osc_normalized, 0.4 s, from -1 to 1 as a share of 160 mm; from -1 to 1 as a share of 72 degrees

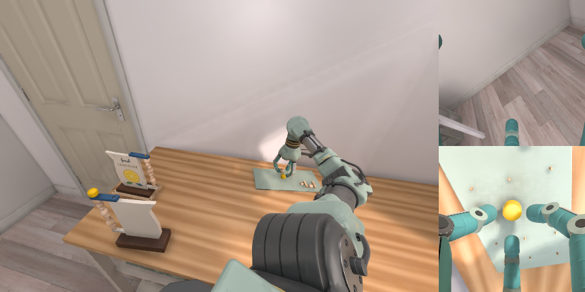R 150 -755 834, 0 -1 -100, 24 97 0, 36, tips 0 -26 146, 22 13 146, -22 13 146. L 379 486 1234, 97 4 -25, 6 -100 4, 142, tips 0 82 147, 71 -41 147, -71 -41 147. Base. Head -56 33. Camera 72 -75 1372, 47 -70 -54, -83 -56 0

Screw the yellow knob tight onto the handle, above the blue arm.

[-0.002, 0.000, -0.127, 0.006, 0.005, 0.000, 0.50, 0.000, 0.000, 0.000, 0.000, 0.000, 0.000, 0.000, 0.000, 0.000, 0.000, 0.000, 0.000, 0.000, 0.000, 0.000, -1.00, 0.000, 0.000, 0.000, 0.000, 0.000, 0.000, 0.000, 0.000, 0.000, 0.000, 0.000, 0.000, 0.000, 0.000]
